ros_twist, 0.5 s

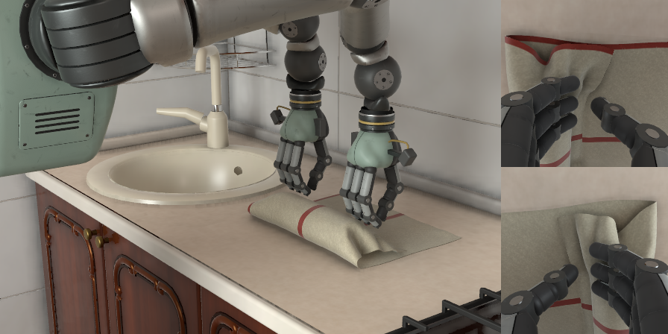R 602 -99 63, -1 -1 -100, -100 -1 1, 12, tips 0 -16 145, 23 14 147, 0 14 147, -23 14 147. L 608 109 66, -1 0 -100, 100 1 -1, 12, tips 0 16 145, 23 -14 146, 0 -14 146, -23 -14 147. Base. Camera -284 -1121 519, 51 82 -27, 84 -54 -2

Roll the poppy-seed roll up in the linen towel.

right_twist: {linear: {x: 0.001, y: 0.000, z: -0.064}, angular: {x: 0.00, y: 0.00, z: 0.00}}
right_gripper: {position: 0.012}
right_thumb: {thumb_x: 0.000, thumb_y: 0.000, thumb_z: 0.000}
right_index: {index_x: 0.000, index_y: 0.000, index_z: 0.000}
right_middle: {middle_x: 0.000, middle_y: 0.000, middle_z: 0.000}
right_ring: {ring_x: 0.000, ring_y: 0.002, ring_z: 0.000}
left_twist: {linear: {x: -0.011, y: 0.001, z: -0.057}, angular: {x: 0.00, y: 0.00, z: 0.00}}
left_gripper: {position: 0.013}
left_thumb: {thumb_x: 0.000, thumb_y: 0.000, thumb_z: 0.000}
left_index: {index_x: 0.000, index_y: 0.000, index_z: 0.000}
left_middle: {middle_x: 0.000, middle_y: 0.000, middle_z: 0.000}
left_ring: {ring_x: 0.000, ring_y: 0.000, ring_z: 0.000}
cmd_vel: {linear: {x: 0.000, y: 0.000}, angular: {z: 0.000}}
